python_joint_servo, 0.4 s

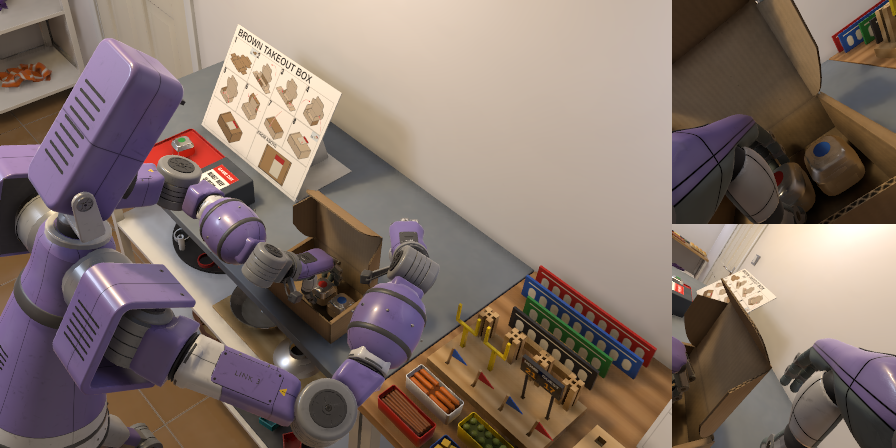R joints 76 56 -44 90 97 -50 -34, 592 -217 189, 29 26 -92, 59 71 39, 63, tips 15 8 125, 21 85 125, 4 85 125, -13 86 121. L joints 87 8 -93 97 16 -90 95, 505 -87 31, 22 1 -98, -97 -6 -22, 49, tips 15 -13 124, 21 -77 125, 4 -77 125, -12 -72 121. Torso joints 470. Base. Camera -172 -927 1272, 46 55 -69, 77 -63 1
right.servo_j([1.324, 0.983, -0.767, 1.579, 1.702, -0.879, -0.587])
right.gripper.move(0.063)
right.move_thumb(0.015, 0.008, 0.125)
right.move_index(0.021, 0.085, 0.125)
right.move_middle(0.004, 0.085, 0.125)
right.move_ring(-0.013, 0.086, 0.121)
left.servo_j([1.522, 0.140, -1.630, 1.694, 0.282, -1.579, 1.663])
left.gripper.move(0.049)
left.move_thumb(0.015, -0.013, 0.124)
left.move_index(0.021, -0.077, 0.125)
left.move_middle(0.004, -0.077, 0.125)
left.move_ring(-0.012, -0.072, 0.121)
torso.move(0.470)
base.move(0.000, 0.000, 0.000)

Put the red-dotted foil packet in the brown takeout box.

right.servo_j([1.325, 0.983, -0.766, 1.580, 1.701, -0.879, -0.586])
left.servo_j([1.520, 0.141, -1.630, 1.691, 0.285, -1.576, 1.662])
left.gripper.move(0.056)
left.move_thumb(0.015, -0.009, 0.124)
left.move_index(0.021, -0.083, 0.125)
left.move_middle(0.004, -0.083, 0.125)
left.move_ring(-0.012, -0.079, 0.121)
